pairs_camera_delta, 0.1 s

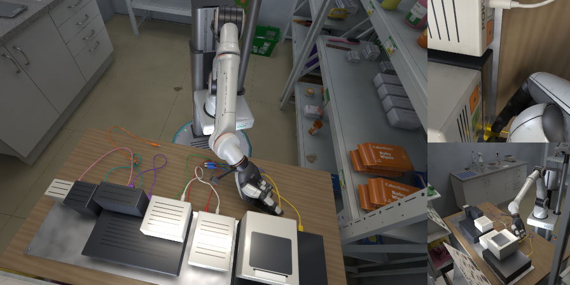R 210 232 709, 76 58 -31, -4 51 86, 0, tips 22 53 176, 23 80 178, 9 64 89, -14 61 80, -31 60 72. Base. Camera 810, 5 -57 -82

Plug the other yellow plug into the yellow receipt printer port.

position x=+1 y=-1 z=-1 thumb thumb_x=+3 thumb_y=+15 thumb_z=-4 index index_x=+3 index_y=-16 index_z=-6 middle middle_x=+0 middle_y=-1 middle_z=+0 ring ring_x=-1 ring_y=+1 ring_z=-1 little little_x=+0 little_y=+0 little_z=+0 | base forward=+0 left=+0 turn_left=+0.0
